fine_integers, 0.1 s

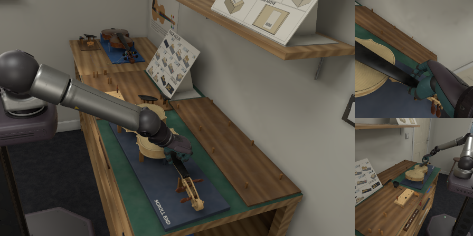R 515 -316 107, 5 13 -99, 100 2 6, 23, tips 15 27 124, 23 65 125, 6 65 125, -10 43 56, -22 42 51. Base. Camera 159 -1068 775, 36 78 -52, 92 -37 8
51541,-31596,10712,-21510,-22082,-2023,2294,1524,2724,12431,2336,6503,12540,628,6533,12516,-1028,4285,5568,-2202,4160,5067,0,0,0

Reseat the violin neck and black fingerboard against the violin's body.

51700,-31583,11312,-21408,-21911,-1130,793,1795,5240,11620,2171,5209,12142,566,5270,12020,-1064,4339,5553,-2137,4086,5105,16,-3,1
